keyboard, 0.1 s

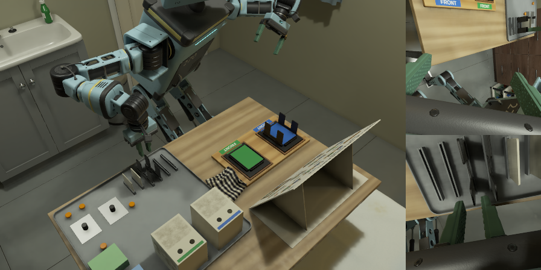R -249 924 885, 0 100 0, -75 0 -66, 22. L 239 765 1324, -42 68 -60, -75 -63 -18, 110. Base. Camera 1029, -3 69 72, 100 4 0

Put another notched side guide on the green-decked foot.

R> f10 w1 k1
